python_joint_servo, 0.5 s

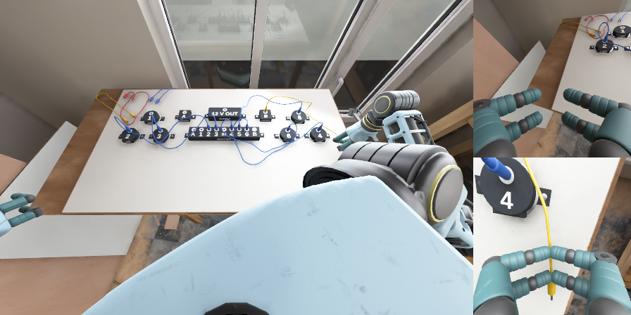R joints -48 33 61 116 58 -102 83, 176 -560 53, 0 0 -100, -34 -94 0, 0, tips 19 -8 108, 19 3 109, -19 6 107, -19 -8 107. L joints -27 44 33 135 46 -65 86, 460 394 183, 78 0 -62, -18 -95 -23, 26, tips 19 21 109, 19 -21 109, -19 -21 109, -19 21 109. Torso joints 693. Base. Head -30 61. Camera 107 -33 575, 41 -24 -88, -51 -86 0
right.servo_j([-0.842, 0.567, 1.072, 2.017, 1.007, -1.773, 1.456])
right.gripper.move(0.000)
right.move_thumb(0.019, -0.008, 0.108)
right.move_index(0.019, 0.003, 0.109)
right.move_middle(-0.019, 0.006, 0.107)
right.move_ring(-0.019, -0.008, 0.107)
left.servo_j([-0.465, 0.767, 0.574, 2.358, 0.798, -1.136, 1.509])
left.gripper.move(0.026)
left.move_thumb(0.019, 0.021, 0.109)
left.move_index(0.019, -0.021, 0.109)
left.move_middle(-0.019, -0.021, 0.109)
left.move_ring(-0.019, 0.021, 0.109)
torso.move(0.693)
base.move(0.000, 0.000, 0.000)
head.move(-0.530, 1.073)

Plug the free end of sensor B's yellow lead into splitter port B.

right.servo_j([-0.765, 0.447, 1.296, 2.208, 1.163, -1.760, 1.383])
right.gripper.move(0.001)
right.move_thumb(0.019, 0.001, 0.102)
right.move_index(0.019, -0.010, 0.098)
right.move_middle(-0.019, -0.004, 0.099)
right.move_ring(-0.019, 0.002, 0.099)
left.servo_j([-0.464, 0.767, 0.572, 2.358, 0.797, -1.137, 1.510])
left.gripper.move(0.025)
head.move(-0.529, 1.073)
